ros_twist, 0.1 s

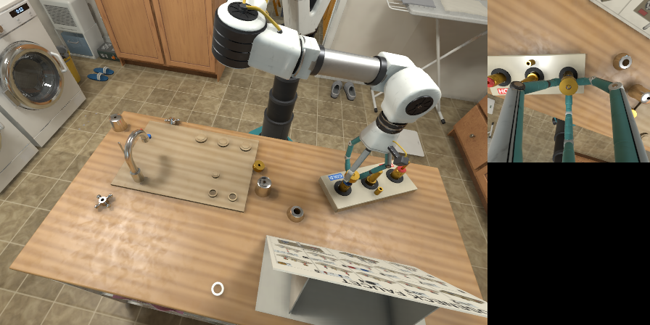R 566 -245 111, 1 -1 -100, -76 -65 0, 32, tips 0 -24 198, 21 12 199, -16 10 198. Base. Camera 699 -757 698, -47 36 -81, 55 83 5

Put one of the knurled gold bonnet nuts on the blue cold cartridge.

twist: {linear: {x: 0.002, y: 0.001, z: -0.072}, angular: {x: 0.00, y: 0.00, z: 0.00}}
gripper: {position: 0.017}
thumb: {thumb_x: 0.000, thumb_y: 0.000, thumb_z: 0.000}
index: {index_x: 0.000, index_y: 0.000, index_z: 0.000}
middle: {middle_x: 0.000, middle_y: 0.000, middle_z: 0.000}
cmd_vel: {linear: {x: 0.000, y: 0.000}, angular: {z: 0.00}}
